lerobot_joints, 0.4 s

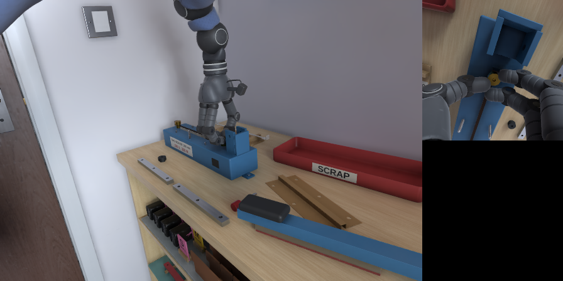R joints 126 19 -120 108 -63 27 -14, 711 -17 74, -1 0 -100, -98 -19 1, 0, tips 0 -15 157, 15 17 161, -15 -2 155. Torso joints 456. Camera 263 -570 339, 56 75 -35, 77 -62 -10
{"j1.pos": 125.5, "j2.pos": 18.7, "j3.pos": -120.1, "j4.pos": 107.8, "j5.pos": -63.3, "j6.pos": 26.7, "j7.pos": -14.4, "grip.pos": 0, "thumb_x.pos": 0.0, "thumb_y.pos": -14.6, "thumb_z.pos": 157.5, "index_x.pos": 15.2, "index_y.pos": 17.2, "index_z.pos": 160.7, "middle_x.pos": -15.2, "middle_y.pos": -1.5, "middle_z.pos": 154.6, "t1.pos": 455.6}

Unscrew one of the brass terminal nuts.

{"j1.pos": 125.5, "j2.pos": 18.8, "j3.pos": -120.1, "j4.pos": 108.2, "j5.pos": -63.2, "j6.pos": 26.4, "j7.pos": -14.2, "grip.pos": 3, "thumb_x.pos": 0.0, "thumb_y.pos": -17.8, "thumb_z.pos": 158.0, "index_x.pos": 15.2, "index_y.pos": 20.3, "index_z.pos": 161.1, "middle_x.pos": -15.2, "middle_y.pos": 0.5, "middle_z.pos": 154.7, "t1.pos": 455.6}
